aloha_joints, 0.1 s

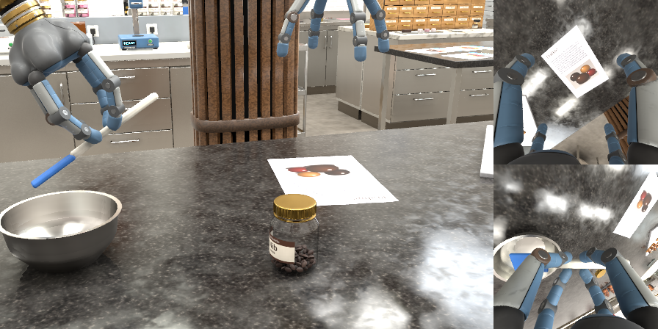R joints 0 96 109 67 96 99 57, 779 -491 1085, 12 48 -87, 51 72 47, 29, tips 0 -23 179, 24 -1 178, -1 25 178, -25 1 179. L joints 21 91 -81 99 -88 98 -12, 645 -25 1181, 0 0 -100, 0 -100 0, 195, tips 0 110 179, 110 0 179, 0 -110 179, -110 0 179. Torso joints 418. Camera 1628 -487 1291, -91 26 -32, 27 96 -1
[0.375, 1.581, -1.422, 1.732, -1.542, 1.715, -0.211, 1.00, 0.000, 0.110, 0.179, 0.110, 0.000, 0.179, 0.000, -0.110, 0.179, -0.110, 0.000, 0.179, 0.001, 1.676, 1.895, 1.165, 1.672, 1.719, 1.000, 0.15, 0.000, -0.023, 0.179, 0.024, -0.001, 0.178, -0.001, 0.025, 0.178, -0.025, 0.001, 0.179, 0.418]

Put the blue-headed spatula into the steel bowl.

[0.375, 1.581, -1.422, 1.732, -1.541, 1.716, -0.210, 1.00, 0.000, 0.110, 0.179, 0.110, 0.000, 0.179, 0.000, -0.110, 0.179, -0.110, 0.000, 0.179, 0.084, 1.663, 1.947, 0.997, 1.722, 1.716, 1.119, 0.07, 0.000, -0.018, 0.176, 0.019, 0.001, 0.176, 0.000, 0.020, 0.176, -0.017, -0.003, 0.175, 0.418]
